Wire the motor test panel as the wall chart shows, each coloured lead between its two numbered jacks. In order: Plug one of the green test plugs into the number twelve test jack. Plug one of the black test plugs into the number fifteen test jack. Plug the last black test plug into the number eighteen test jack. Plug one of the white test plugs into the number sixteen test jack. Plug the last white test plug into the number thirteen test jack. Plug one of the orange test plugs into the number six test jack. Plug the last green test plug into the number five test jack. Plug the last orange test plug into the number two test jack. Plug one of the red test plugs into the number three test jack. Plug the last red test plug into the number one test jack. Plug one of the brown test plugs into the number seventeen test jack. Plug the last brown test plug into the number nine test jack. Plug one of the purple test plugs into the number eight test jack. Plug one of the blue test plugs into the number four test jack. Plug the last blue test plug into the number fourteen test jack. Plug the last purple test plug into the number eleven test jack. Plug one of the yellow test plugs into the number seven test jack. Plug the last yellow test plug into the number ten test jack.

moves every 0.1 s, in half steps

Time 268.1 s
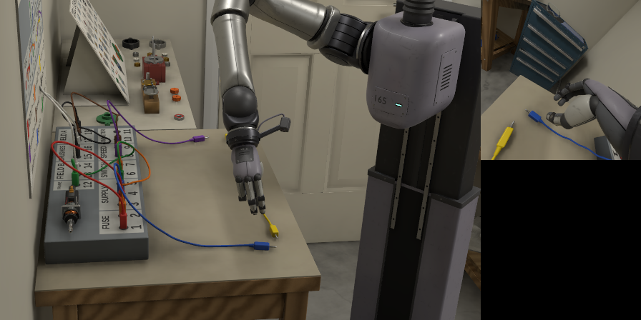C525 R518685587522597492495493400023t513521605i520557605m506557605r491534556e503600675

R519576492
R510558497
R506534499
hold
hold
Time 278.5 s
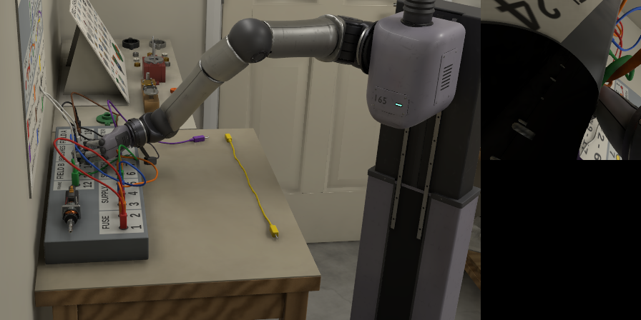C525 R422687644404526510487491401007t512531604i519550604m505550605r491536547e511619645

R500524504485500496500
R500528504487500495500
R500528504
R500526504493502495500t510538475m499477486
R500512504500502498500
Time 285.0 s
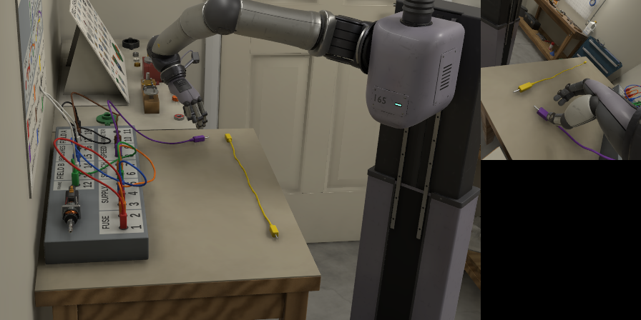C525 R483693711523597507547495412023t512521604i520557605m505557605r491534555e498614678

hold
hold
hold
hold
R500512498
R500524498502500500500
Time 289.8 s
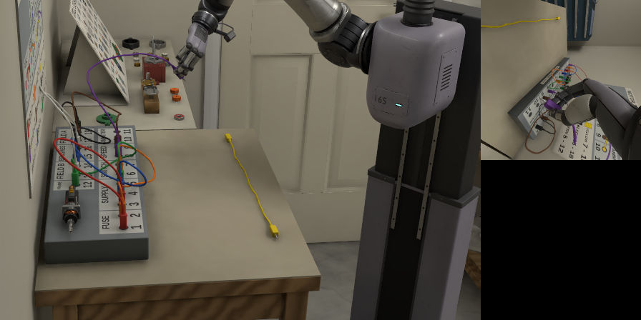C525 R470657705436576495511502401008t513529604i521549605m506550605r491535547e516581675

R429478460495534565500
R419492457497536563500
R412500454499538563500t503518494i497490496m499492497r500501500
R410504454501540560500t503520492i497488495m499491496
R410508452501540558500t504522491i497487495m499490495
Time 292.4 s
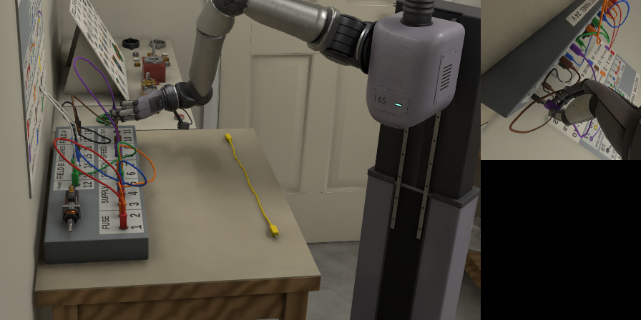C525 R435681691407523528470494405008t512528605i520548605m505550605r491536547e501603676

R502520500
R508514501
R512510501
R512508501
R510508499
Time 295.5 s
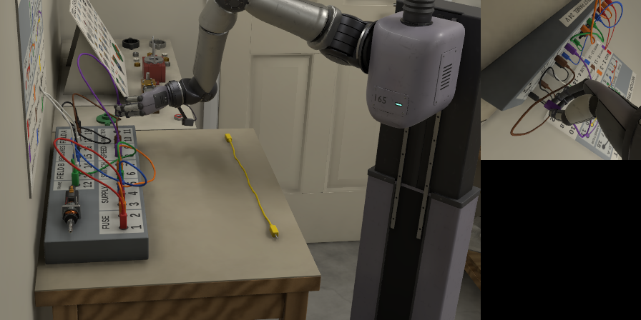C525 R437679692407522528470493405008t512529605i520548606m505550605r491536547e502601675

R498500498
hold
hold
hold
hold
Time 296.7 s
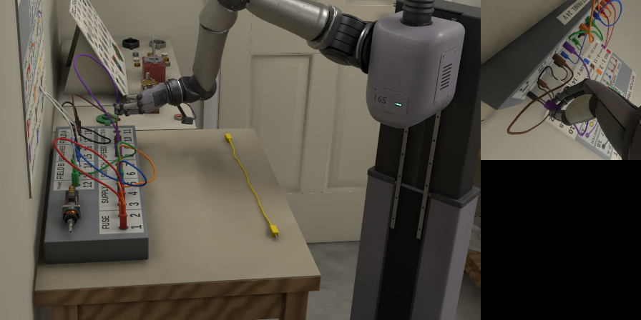C525 R438677692407523528470493405008t512529605i520548606m505550605r491536547e503600675

R530494503
R528508503
R522524502
R514534502
R504538500
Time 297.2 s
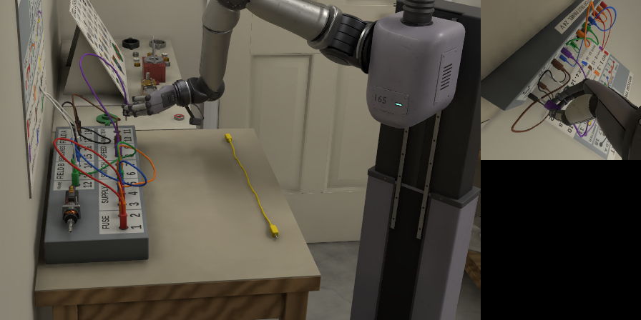C525 R442679693407523528470493405008t512529605i520548606m505550605r491536547e503601675

R498536500
R490526497
R481516496
R475506495
R473502495
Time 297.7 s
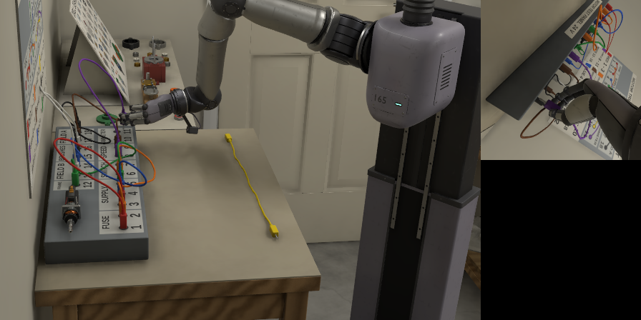C525 R440684692407523528470493405008t512529605i520548606m505550605r491536547e500605676

R479500494
R485500496
R494502497
R496504498
R500508498
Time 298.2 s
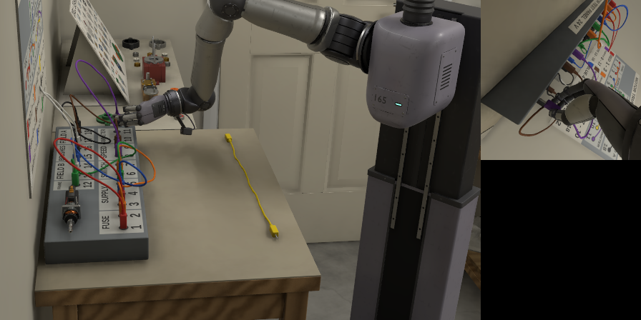C525 R437685692407523528470493405008t512529605i520548606m505550605r491536547e500606676

R500510500
R502508500
hold
hold
hold
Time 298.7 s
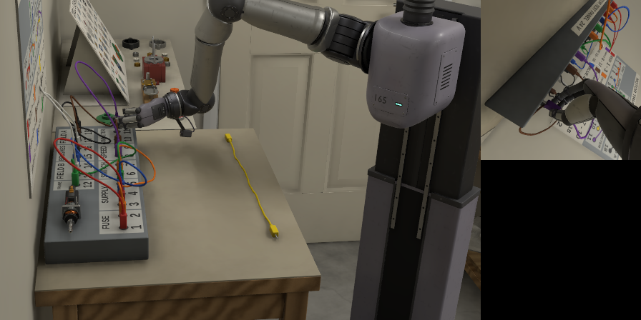C525 R437686692407523528470493405008t511529605i520548606m505550605r491536547e500607677

R502506500490500499500t503521492i498489496m500491496e496504519
R500512502484500498500t505530486i496484493m500486493
R500516504481500496500t508541474i495477488m499480488
R500522504485500496500t509542473m499479488
R501526506487500495500i498476487
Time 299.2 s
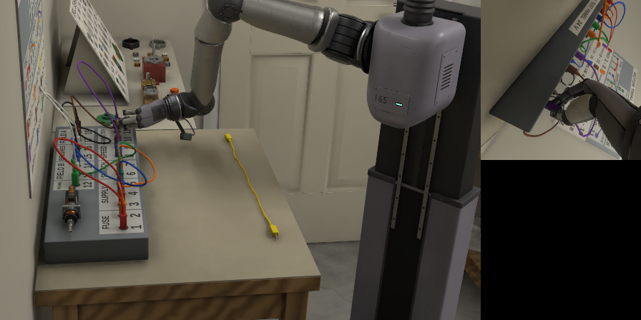C525 R437688692407526525470485406006t509530604i519548606m506550605r491536547e499609680

R503526506487500495500m498479487
R503528506m499478487
R501528506
R500514504500502496500
R500504502506502495500
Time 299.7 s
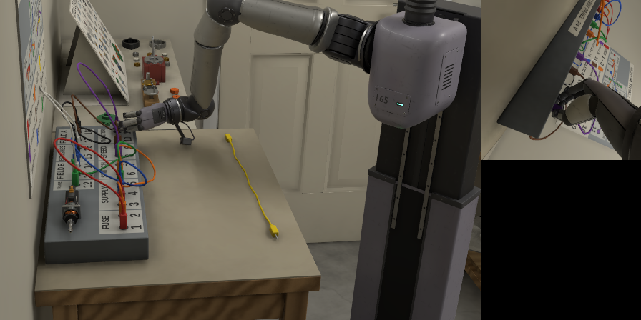C525 R437690692407528523470480407006t507531604i519547606m505550605r491536547e498611683

hold
hold
R500504502504500498500
hold
hold
Rt510541474i496477488
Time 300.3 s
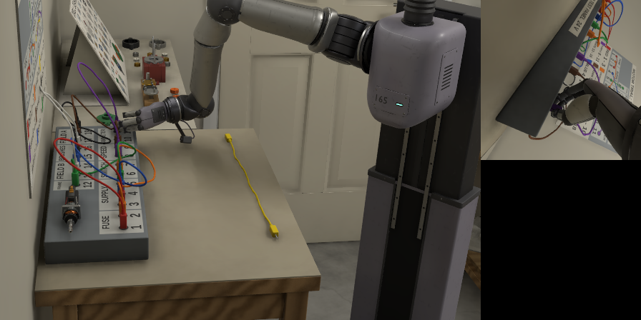C525 R437689692407528524470482406006t508530604i519547606m505550605r491536547e498610682

R502502502t508532483i497484492m499484491r500499502
R504500502t505510496i500498498m500497497r500498505
R506496501t504493501i501508500m500506500r500499506
R516490498t504491501i501509500m498507500r500499505
R525478493t504490501i500509500m499506501r500499504
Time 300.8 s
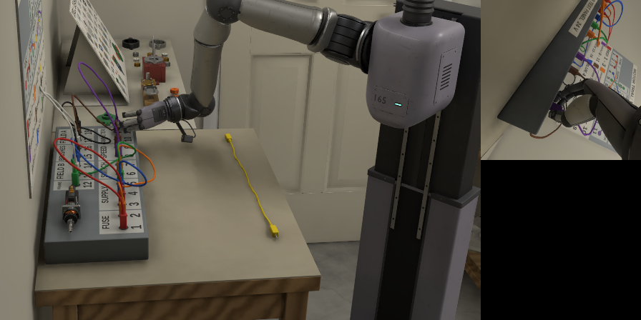C525 R438689692408529525470483406019t512525605i520555606m506556605r491535553e498609681

R537456490t502494500i500504500m499504500
R545438489502498500500t500498500m500501500
R549424492506492495500i500499500r500500501
R552420500513484488500m500499500
R555428510522472479500t500501500e544432461
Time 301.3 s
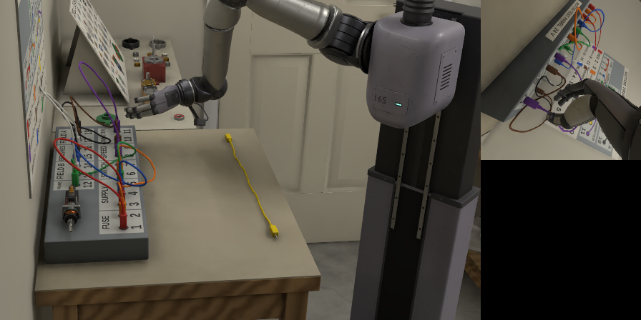C525 R446677691407531521474487404024t513521605i520557605m505558605r491534555e503599676

R556442518527462473500
R557456524533456468500
R557464528536452466500
R557470528538450463500
R559474528538450463500
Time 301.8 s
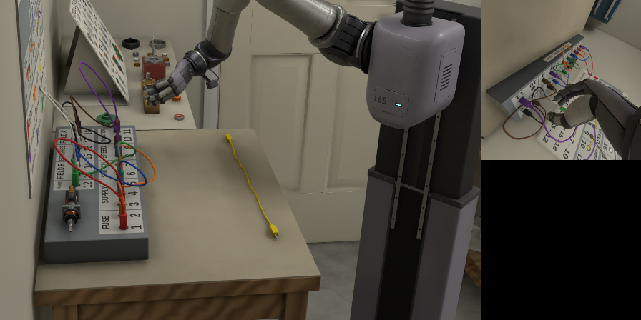C525 R456670695412547503503512401023t513522605i520557605m505557605r491534556e509592668

R559480528538450463500
R561486527538450463500
R561490527538450462500
R561492527538450462500
R559494528538450462500
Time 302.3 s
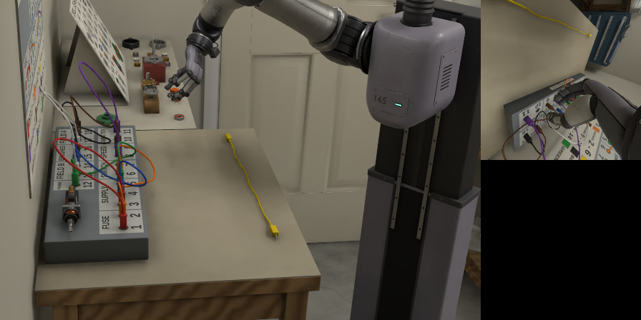C525 R468668700427568491539530413023t513522605i520557605m505557605r491534556e510594662

R559494528538448463500
R559494526538448463500
R559494526538448463500
R559496524538450462500
R559496524538450462500
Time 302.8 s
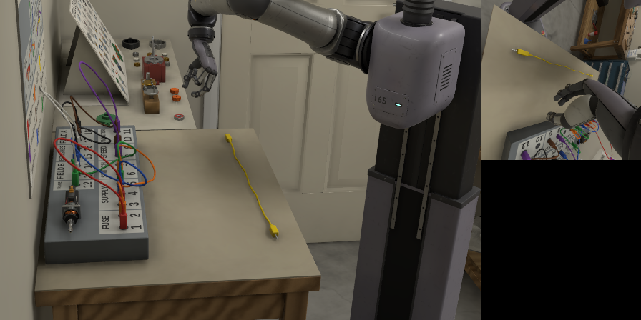C525 R480668705450586489573535441023t513522605i520557605m505557605r491534556e510599657

R559500524538450462500
R557506522538450463500
R553514520536450464500
R550522518536450464500
R548530517538448462500
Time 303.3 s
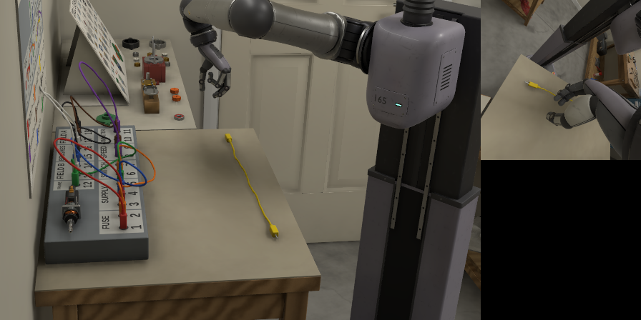C525 R490671709474597499594525476023t513522605i520557605m505557605r491534556e511608649

R548536517538448463500
R546538515538448463500
R546542515536450464500
R542550513532456466500
R536560512529462473500
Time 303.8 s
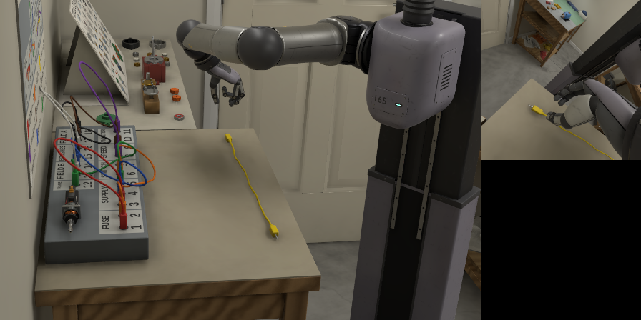C525 R499679713494598517599503512023t513522605i520557605m505557605r491534556e516621639

R527574509522472479500
R519580506
R510572503507492493500
R506556501
R504534500
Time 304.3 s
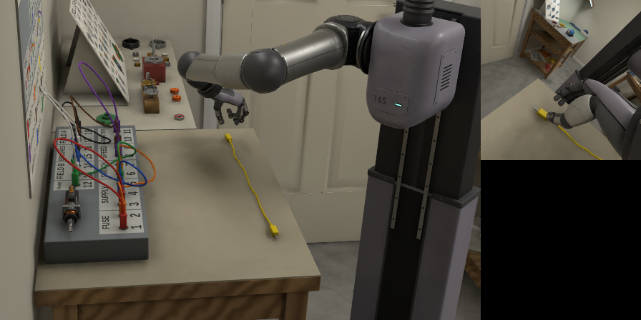C525 R502692714500597525597495522023t513522605i520557605m505557605r491534556e519632636

hold
hold
hold
R502500500
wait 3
R502510500500498500500
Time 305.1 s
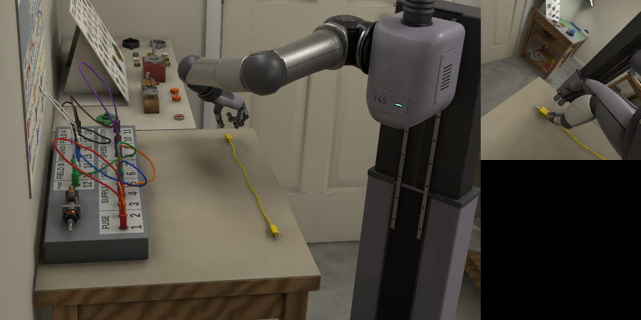C525 R502694714500597525597495522023t513522605i520557605m505557605r491534556e518633636

R502524498500496500500
R502538498
R502546498500496502500
R502542498500496502500
R502532500
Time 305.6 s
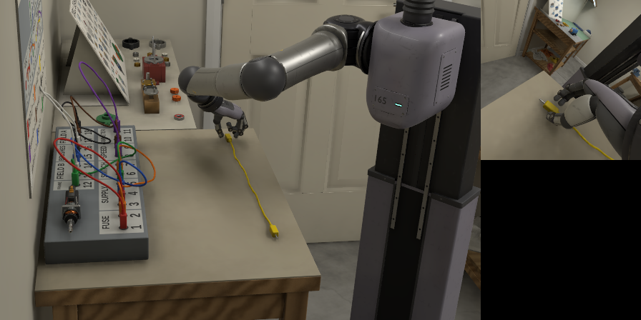C525 R502701714499597525597495524023t513522605i520557605m505557605r491534556e519636636

hold
R502508500
hold
hold
Rt500504500i500495500m500496500
Rt500505500m500495500
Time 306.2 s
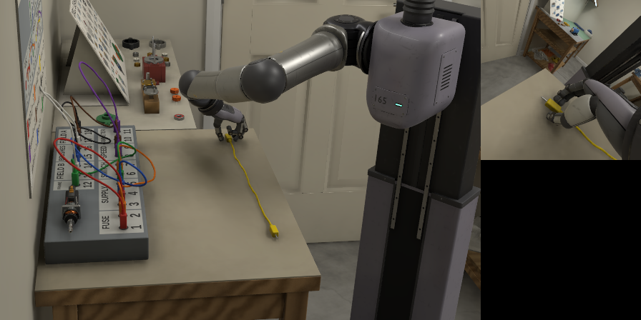C525 R502703714498597525597495525020t513523605i520555606m505556605r491534556e519637636

Rt500505500i500494500
Rt500505500i500494500m500495500
Rt500505500i500494500m500495500
Rt500503500m500495500
Rt500500499i500499499m500495500
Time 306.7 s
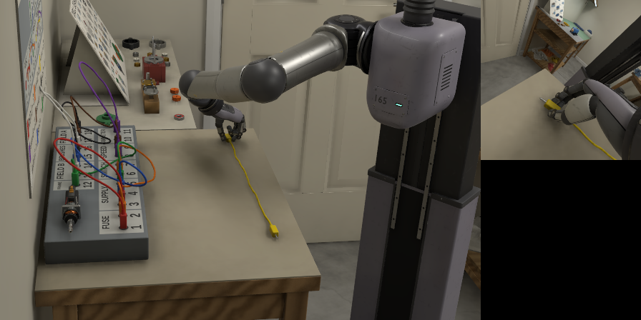C525 R502703714499597525597495525010t513527605i520549606m505550606r491534556e519637636

Rt500507498i499495498m500498499
Rt501517494i498491497m499495497r500500498
Rt503525490i498488496m499491495
Rt503526489i498487495m499490495r500500497
Rt504524490
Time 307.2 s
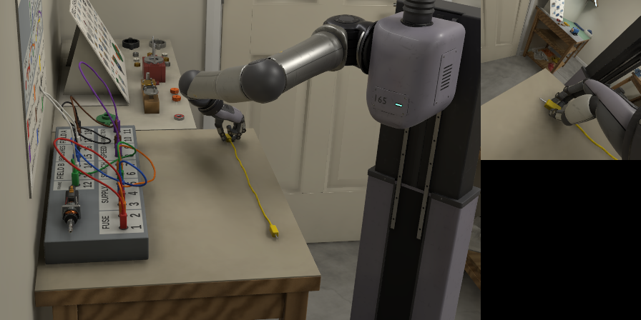C525 R502703714498597525597495525008t512529604i521548606m505550605r491534553e519637636

Rr500500498
Ri496487495r500500498
R502498500r500500498
R502492500
R502482498498500500500r500500498
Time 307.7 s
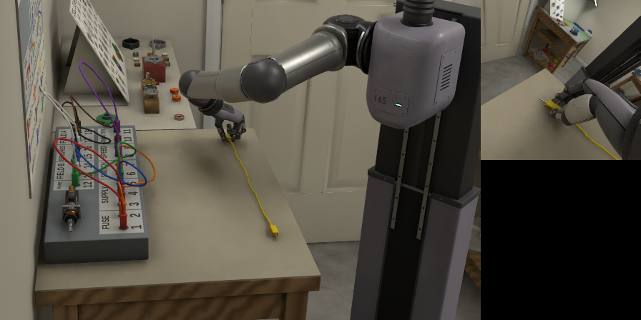C525 R502703714498597525597495525008t512529604i520548606m505550605r491534550e519637636

R500462496496502502500e502480496
R495440494491504509500e500460496
R487420489482508520500r500501498
R478408484473514529500
R469404479464520540500
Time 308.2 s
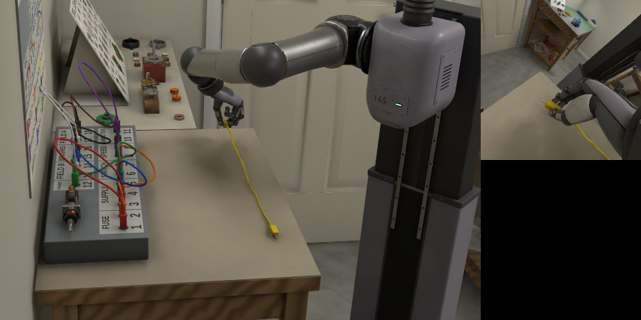C525 R499690712489598516598507520008t512529604i520548606m505550605r491535548e518629636

R463404476457524545500
R461406472453528550500r500501499
R459408472453530550500
R458410470453532550500
R458410470453534548500
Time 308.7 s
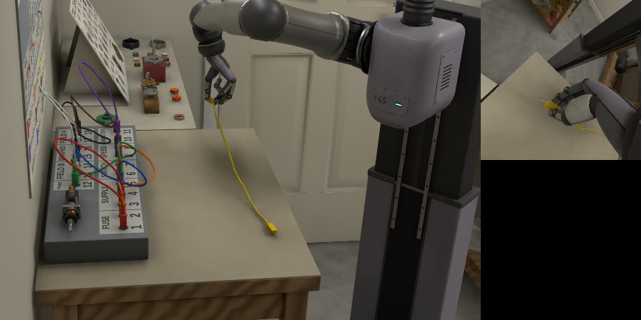C525 R490673706460591492592540495008t512529604i520548606m505550605r491536547e517607642

R456410469451536548500
R456412467451536546500e519420540
R453420461451538544500
R451432455452540542500
R445450444452542540500
